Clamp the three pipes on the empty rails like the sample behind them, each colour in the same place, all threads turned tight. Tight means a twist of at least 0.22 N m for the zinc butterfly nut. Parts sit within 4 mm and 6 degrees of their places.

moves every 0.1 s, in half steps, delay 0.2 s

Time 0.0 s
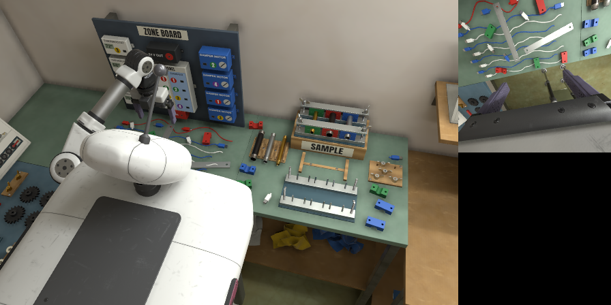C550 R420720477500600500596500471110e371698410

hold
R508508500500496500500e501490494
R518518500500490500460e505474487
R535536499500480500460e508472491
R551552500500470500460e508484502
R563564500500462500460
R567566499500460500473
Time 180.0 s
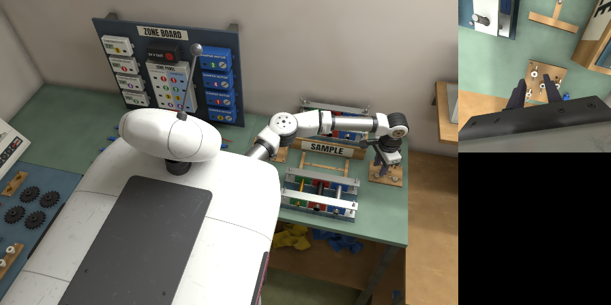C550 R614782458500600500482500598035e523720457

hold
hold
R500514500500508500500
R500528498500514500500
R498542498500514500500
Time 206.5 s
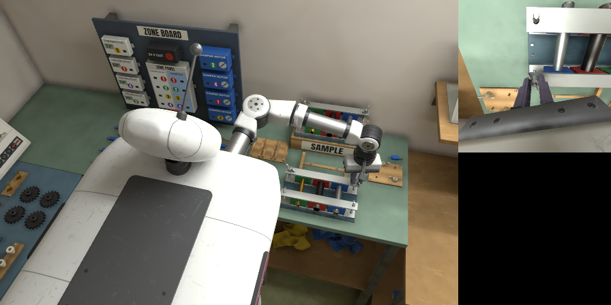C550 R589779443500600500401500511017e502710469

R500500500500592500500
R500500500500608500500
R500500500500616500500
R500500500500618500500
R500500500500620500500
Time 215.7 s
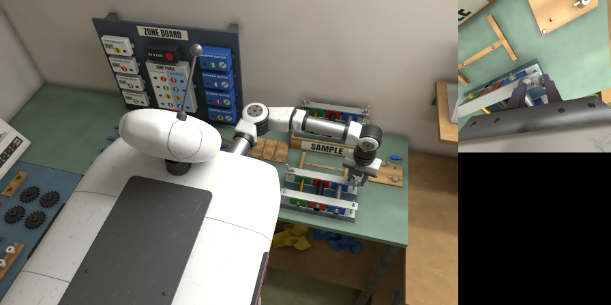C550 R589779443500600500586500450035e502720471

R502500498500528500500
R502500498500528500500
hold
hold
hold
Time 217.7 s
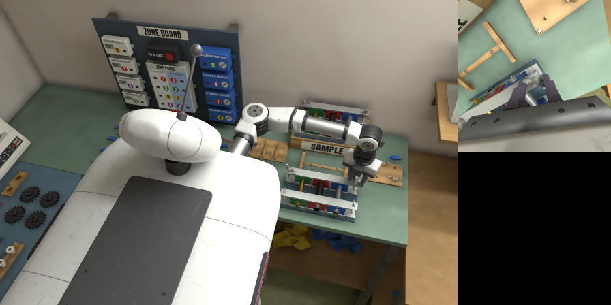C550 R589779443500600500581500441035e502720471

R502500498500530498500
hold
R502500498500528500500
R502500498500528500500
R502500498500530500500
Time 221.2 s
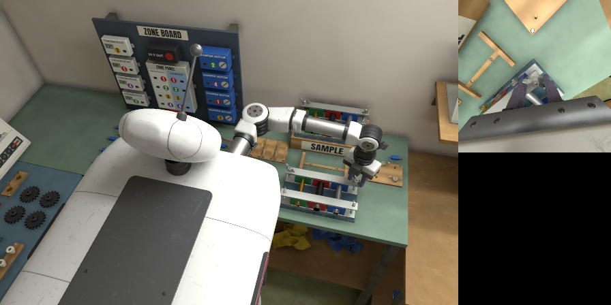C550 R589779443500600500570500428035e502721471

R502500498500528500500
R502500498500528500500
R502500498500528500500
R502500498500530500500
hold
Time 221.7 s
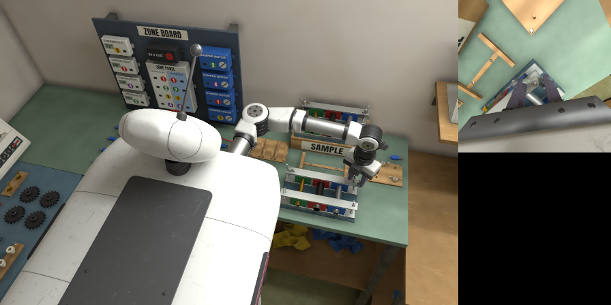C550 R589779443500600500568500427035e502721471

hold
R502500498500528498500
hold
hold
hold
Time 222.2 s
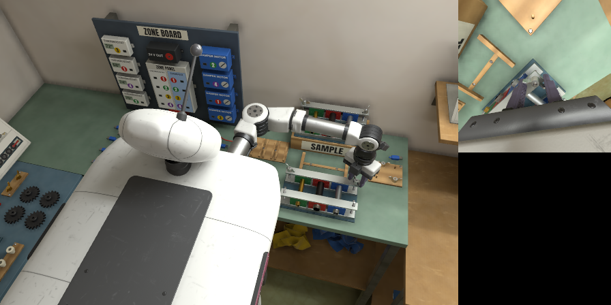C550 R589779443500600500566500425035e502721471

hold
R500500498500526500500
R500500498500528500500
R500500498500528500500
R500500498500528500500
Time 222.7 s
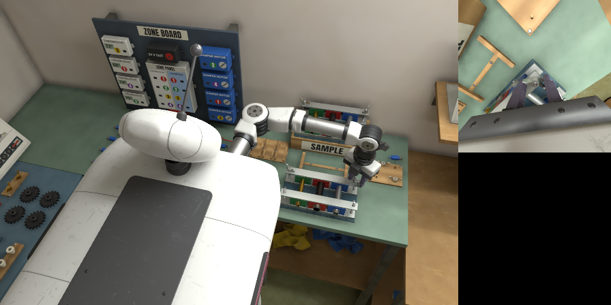C550 R589779443500600500565500424035e502721471

hold
R500500498500528500500
hold
hold
R500500498500526500500
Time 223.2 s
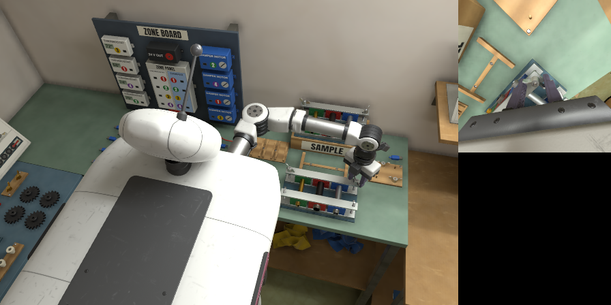C550 R589779443500600500563500422035e502721471

R500500498500528500500
hold
hold
R500500498500526500500
R500500498500528500500
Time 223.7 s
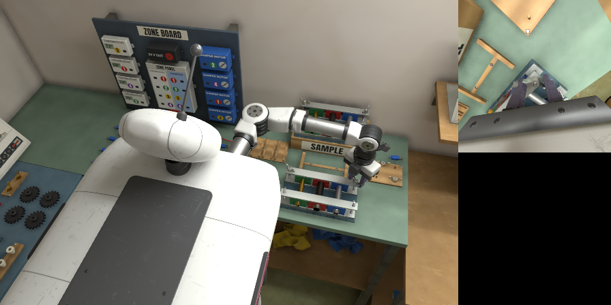C550 R589779443500600500561500421035e502721471

hold
hold
R500500498500526500500
R500500498500526500500
R500500498500526500500
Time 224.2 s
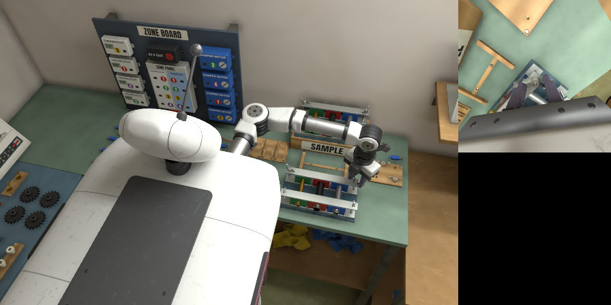C550 R589779443500600500559500419035e502721471

R500500498500526500500
R500500498500528500500
hold
hold
R500500498500526500500
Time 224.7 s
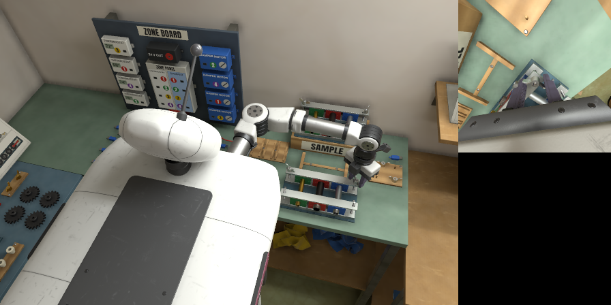C550 R589779443500600500557500418035e502721471

R500500498500526500500
R500500498500526500500
R500500498500526500500
hold
hold
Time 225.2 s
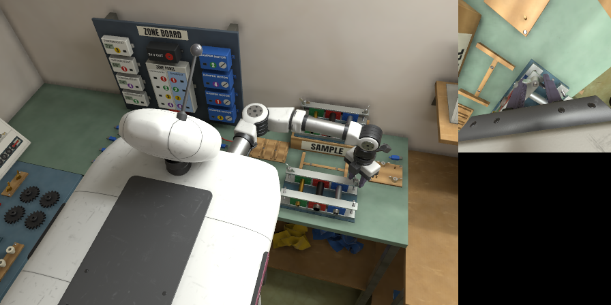C550 R589779443500600500556500417035e502721471

hold
R500500498500526500500
R500500498500528500500
R500500498500530500500
hold
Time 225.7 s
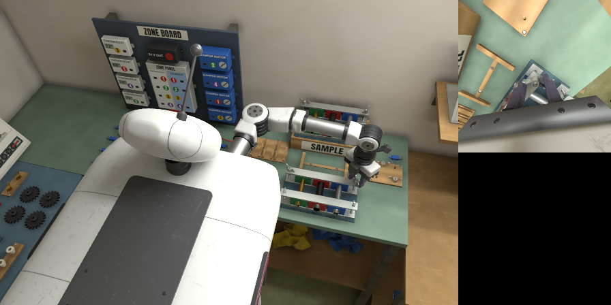C550 R589779443500600500554500416035e502721471

R500500498500528500500
R500500498500528500500
hold
R500500498500528500500
hold
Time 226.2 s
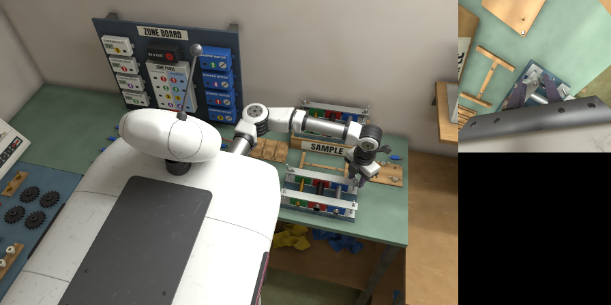C550 R589779443500600500552500414035e502721471

R500500498500528500500
hold
R500500498500528500500
hold
R500500498500528500500
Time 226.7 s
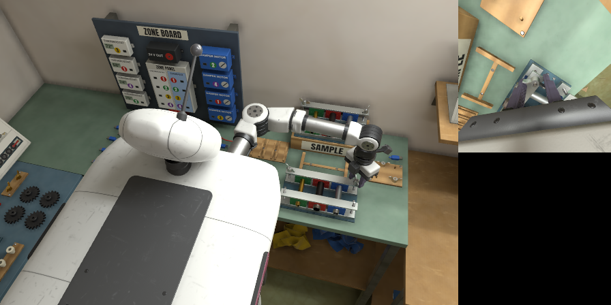C550 R589779443500600500550500413035e502721471

hold
R500500498500528500500
hold
R500500498500528500500
hold
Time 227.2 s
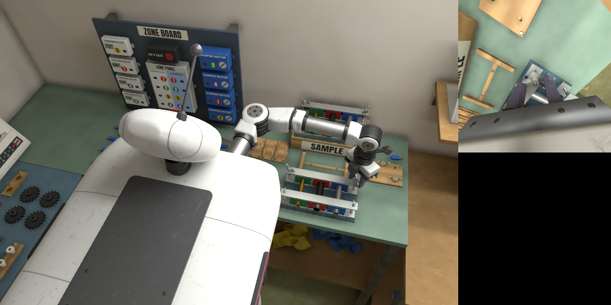C550 R589779443500600500548500412035e502721471

hold
hold
hold
hold
R500500498500524500500
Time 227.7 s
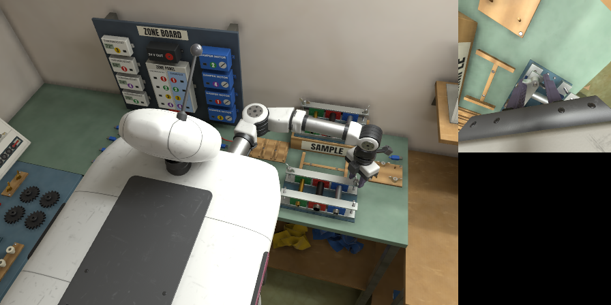C550 R589779443500600500546500411035e502721471

R500500498500526500500
hold
hold
R500500498500524500500
hold
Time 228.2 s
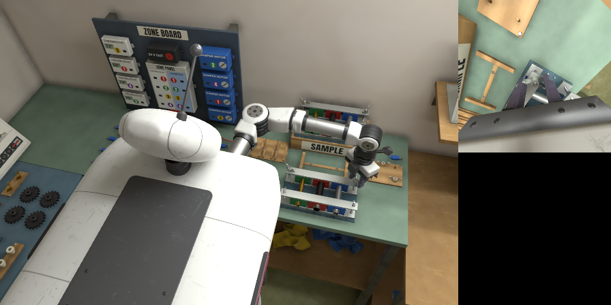C550 R589779443500600500544500410035e502721471

R500500498500524500500
hold
hold
hold
R500500498500526500500
hold
hold
R500500498500528500500
hold
hold
R500500498500528500500
hold
hold
hold
R500500498500528500500
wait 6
R500500498500528500521
hold
hold
hold
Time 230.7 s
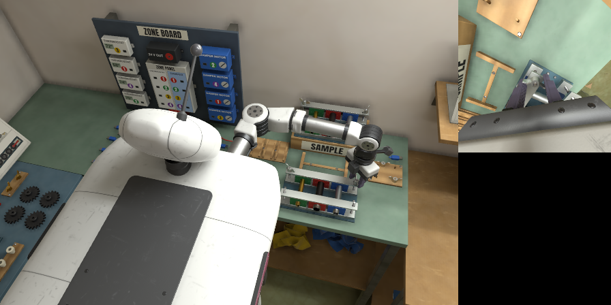C550 R589779443500600500543500410035e502721471

hold
R500500502
R500492502
R500476500
R496460501500492500500
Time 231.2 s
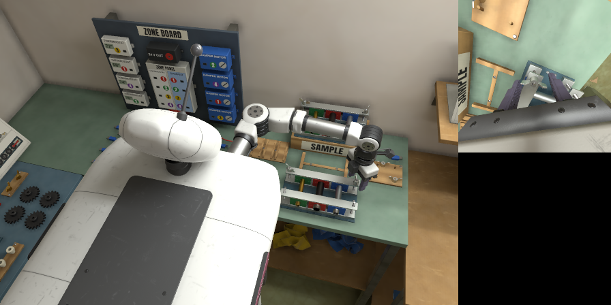C550 R589778443500600500533500405056e502721471

R485452505500464500500
R472458509500438500500
R465472511500420500500
R463488511500414500488
R463496511500410500500
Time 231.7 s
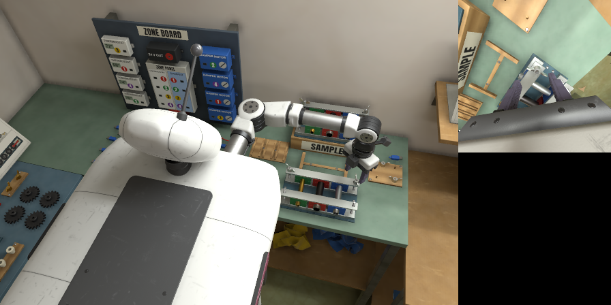C550 R585768444501600500565500424056e498715472

R463500513500410500500
R463500513500410500500
R461500511500410500500e461494511
R461500511498410500500
R463500511498410500500
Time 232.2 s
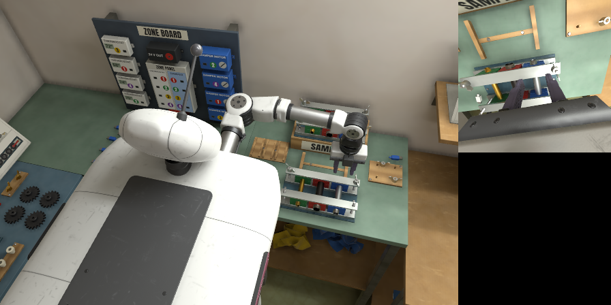C550 R575768447501600501600499492044e488712475

R463500511500410500500
R463500511500410502500
R461500511500410500500
R463498511500410500500
R461498511500410500500
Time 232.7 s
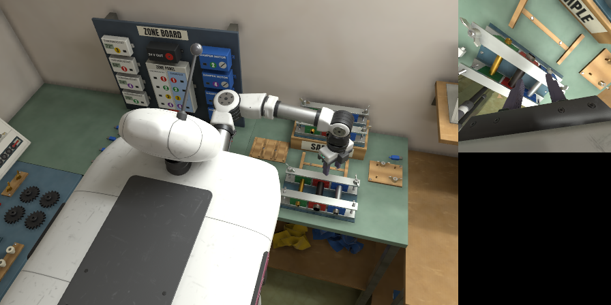C550 R566768450501600500575499566044e478708476

R463500511500410500500
R463500511500410500500
R463500511500410500500
R463500511500410500500
R461500511498410500500
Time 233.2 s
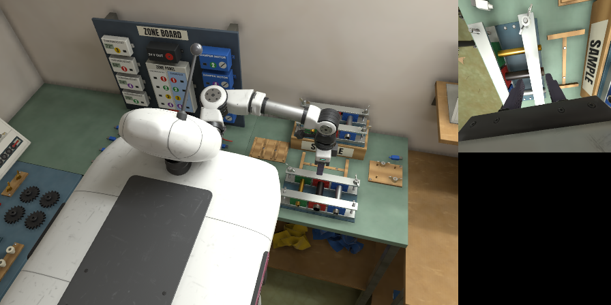C550 R556768453501600501506499600044e468702476

R463498511498410500500
R463500511500412500500e459504500
R464500509500412500500e463512501
R463500511500410500500e462500497
R463498511500410502500e463490493
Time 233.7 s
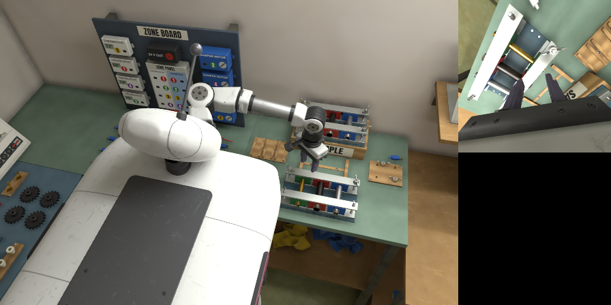C550 R547768456501600500433501574044e457700475

R463500511500410502500e464506497
R463502511500410500500e460508496
R463506511500412500500
R466510510500420500500
R474516507500434500500
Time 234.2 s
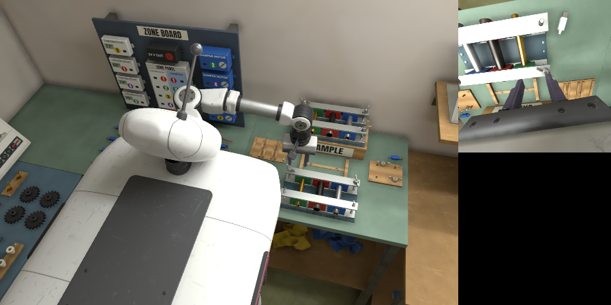C550 R537768459501600500400501504044e447699473

R483522505500456500500
R491528502500476500500
R496534501
R498536500
R500528500500500500500
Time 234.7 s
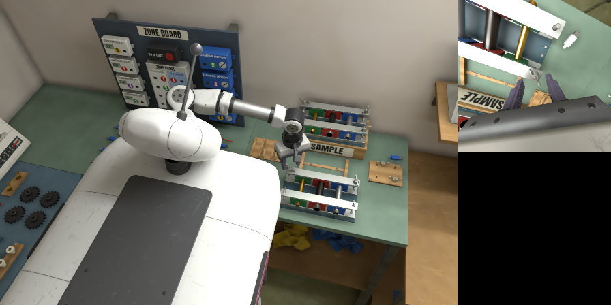C550 R533774460501600500405501469044e444699472

R500518500500500500460
R500508500500500500460
R500504500500500500460
hold
hold
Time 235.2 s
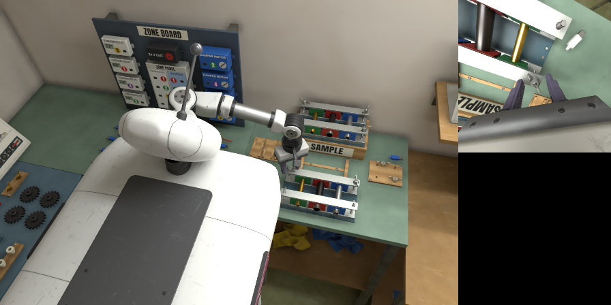C550 R533779460501600500405501469044e444700473

R500500500500500500467
hold
hold
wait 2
R500500500500516500500
R500500500500532500500
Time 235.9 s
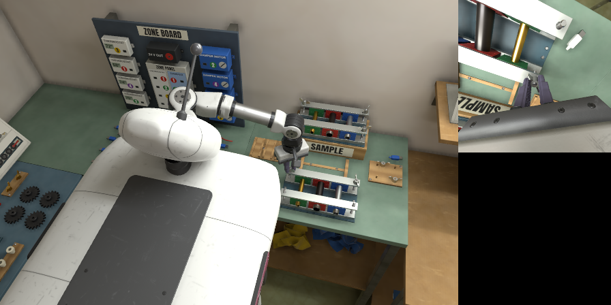C550 R533779460501600500405501469016e444700473

R500500500500550500500
R500500500500564500500
R500500500500586500500
R500500500500600500500
R502500500500608500500
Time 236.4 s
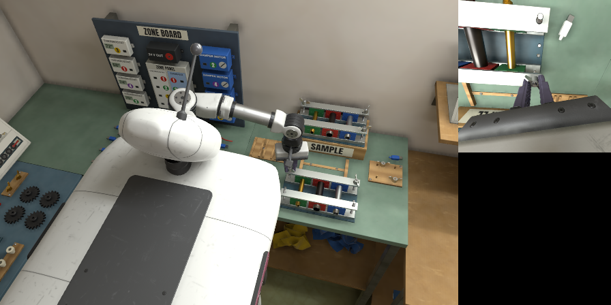C550 R533779460500600500401500515017e444703474

R502500500500610500500e495528507
R502498500500610500500
R502498500500610498500
R502498500500610498500
R502498500500612498500
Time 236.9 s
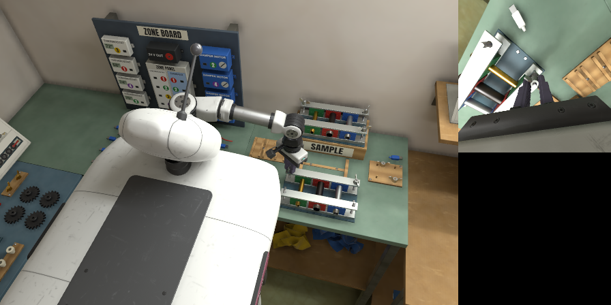C550 R533779460500600500453500588017e443709475

R502498500500612500500
R502498500500610500500
R502498500500610500500
R502498500500610500500
R502498500500612500500
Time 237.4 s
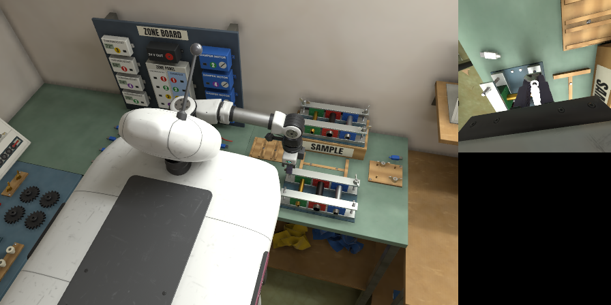C550 R533779460500600500544500590017e443713476

R502498500500610500500
R502498500500596500500
R502498500500578500500
R502498500500562500500
R502498500500550500500
